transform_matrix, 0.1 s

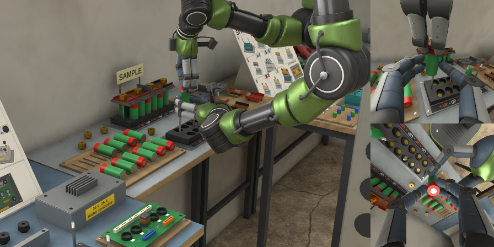R 405 -8 1030, 0 0 -100, -68 74 0, 17, tips 0 -17 145, 12 15 147, -12 19 147. L 395 0 989, 87 -50 0, -50 -87 0, 29, tips 0 23 145, 12 -23 147, -12 -23 146. Base. Camera -150 1258 1463, 37 -85 -37, -91 -41 2
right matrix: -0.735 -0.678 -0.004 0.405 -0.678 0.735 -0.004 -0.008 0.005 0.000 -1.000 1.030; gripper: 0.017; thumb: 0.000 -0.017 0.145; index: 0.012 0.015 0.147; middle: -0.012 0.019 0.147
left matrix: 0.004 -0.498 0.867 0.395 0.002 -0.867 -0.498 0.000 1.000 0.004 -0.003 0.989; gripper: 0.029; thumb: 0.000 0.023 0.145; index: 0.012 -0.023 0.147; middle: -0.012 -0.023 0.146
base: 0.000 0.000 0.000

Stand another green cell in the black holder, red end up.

right matrix: -0.735 -0.678 -0.004 0.405 -0.678 0.735 -0.004 -0.008 0.005 -0.001 -1.000 1.030; gripper: 0.002; thumb: 0.000 -0.008 0.141; index: 0.012 0.007 0.144; middle: -0.012 0.010 0.144
left matrix: 0.007 -0.496 0.868 0.394 0.002 -0.868 -0.496 0.000 1.000 0.005 -0.005 0.989; gripper: 0.033; thumb: 0.000 0.025 0.145; index: 0.012 -0.025 0.147; middle: -0.012 -0.024 0.146
